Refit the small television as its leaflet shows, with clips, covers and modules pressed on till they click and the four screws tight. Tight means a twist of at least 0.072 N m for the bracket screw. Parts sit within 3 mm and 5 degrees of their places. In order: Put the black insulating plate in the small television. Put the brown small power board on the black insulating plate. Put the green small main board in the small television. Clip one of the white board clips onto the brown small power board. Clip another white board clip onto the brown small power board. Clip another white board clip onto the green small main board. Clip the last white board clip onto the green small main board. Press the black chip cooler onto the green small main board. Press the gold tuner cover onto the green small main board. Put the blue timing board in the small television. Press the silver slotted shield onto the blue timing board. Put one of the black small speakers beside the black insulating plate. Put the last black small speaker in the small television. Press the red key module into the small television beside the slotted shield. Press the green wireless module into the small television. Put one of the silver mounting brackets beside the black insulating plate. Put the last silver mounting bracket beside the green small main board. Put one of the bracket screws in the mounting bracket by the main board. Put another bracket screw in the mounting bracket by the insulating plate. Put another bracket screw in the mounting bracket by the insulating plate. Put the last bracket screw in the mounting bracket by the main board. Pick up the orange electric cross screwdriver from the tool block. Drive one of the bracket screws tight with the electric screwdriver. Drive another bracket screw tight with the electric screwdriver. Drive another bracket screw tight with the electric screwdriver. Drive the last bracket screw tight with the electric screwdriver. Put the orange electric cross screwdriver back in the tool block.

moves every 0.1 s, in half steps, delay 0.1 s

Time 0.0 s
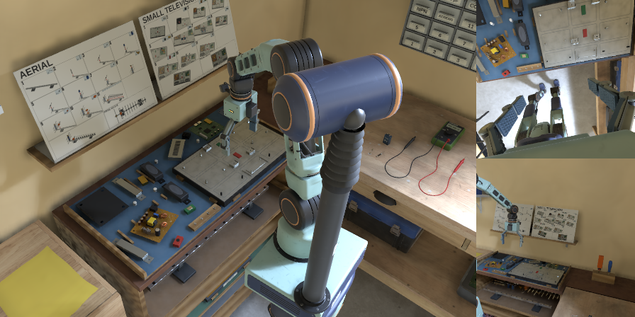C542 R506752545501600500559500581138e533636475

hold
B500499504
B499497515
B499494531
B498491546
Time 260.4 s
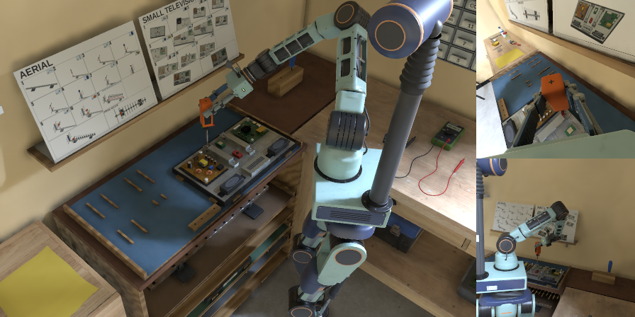C542 R475767609422557473467499594041e591672599

hold
hold
R499518501
hold
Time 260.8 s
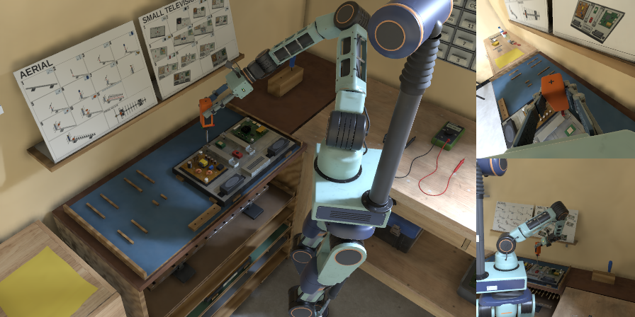C542 R475767609422557473467499594041e591672599

hold
hold
hold
R500518503
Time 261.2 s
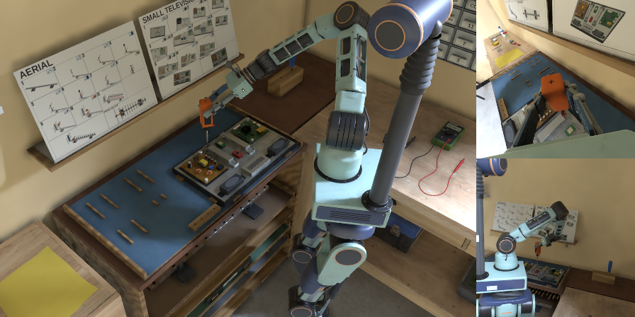C542 R475767609422557473467499594041e591672599

hold
hold
hold
hold
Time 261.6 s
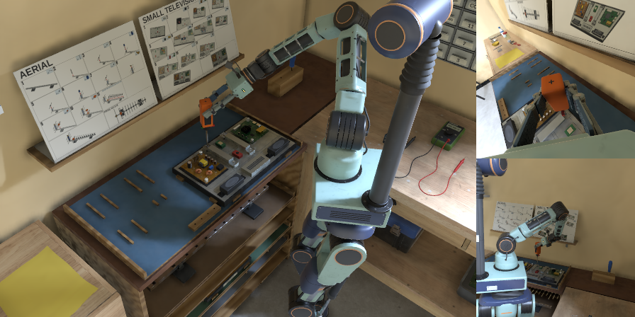C542 R475768609422557473467500594041e591672599

hold
R499518501
hold
hold
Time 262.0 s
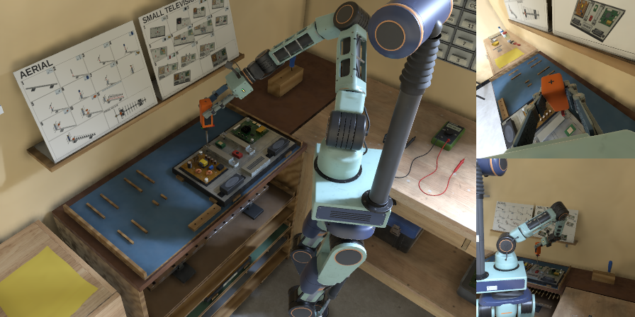C542 R475768609422557473467500594041e591672599

hold
hold
hold
hold
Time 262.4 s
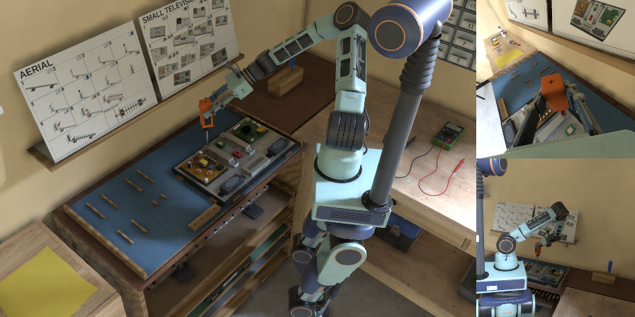C542 R475768609422557473467500594041e591673600

hold
R500516503
hold
hold
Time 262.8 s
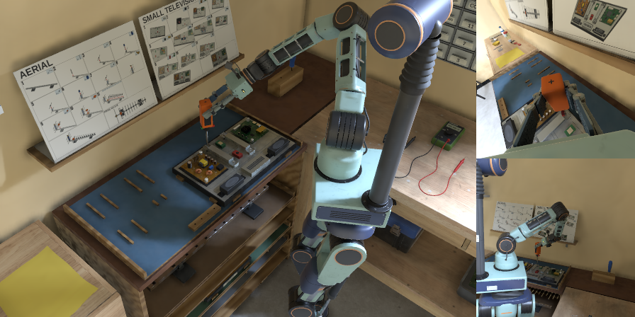C542 R475768609423557472466500594041e590673600

hold
hold
R501516501
hold
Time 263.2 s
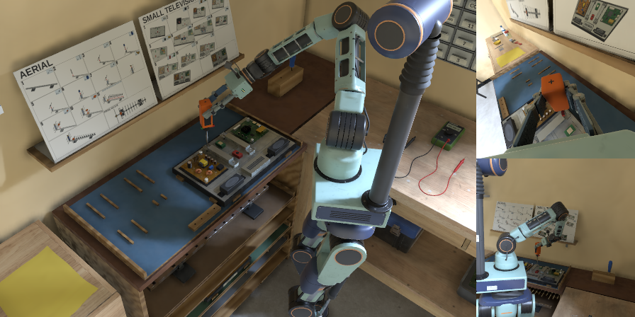C542 R475768609423557472465500594041e590673600

hold
R500512503501500499500
R502508504500496497500
R503504503500494497500
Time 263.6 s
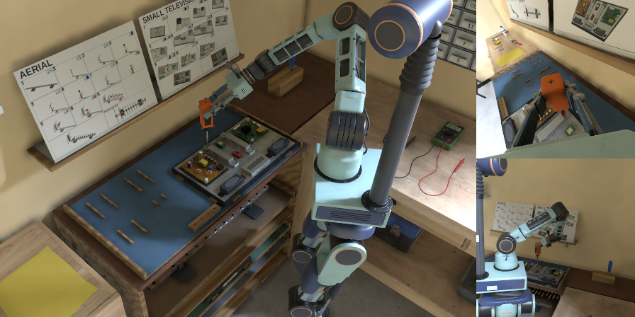C542 R475768609423557471465500594041e590673600

R504496501501494499500
R507474498501496499500
R515454490
R544462459501502499500
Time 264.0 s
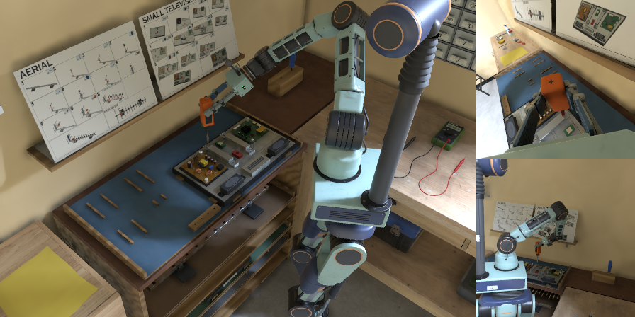C542 R476765609424557469461500592041e590672599

R573484434501506501500
R590496425500506503500
R587500425497504503500
R572502435497504500500
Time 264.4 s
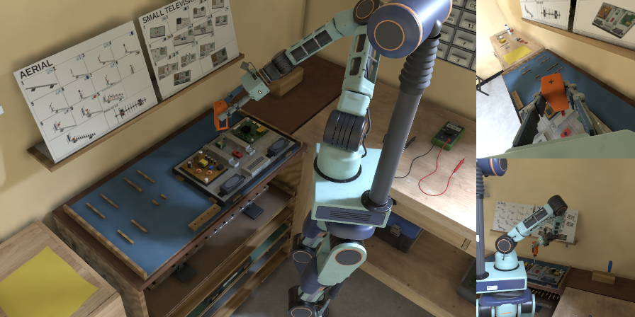C542 R491761595423557473466498594041e603663589

R555504450497502500500
R533510471
R514514488499500501500
R504512498
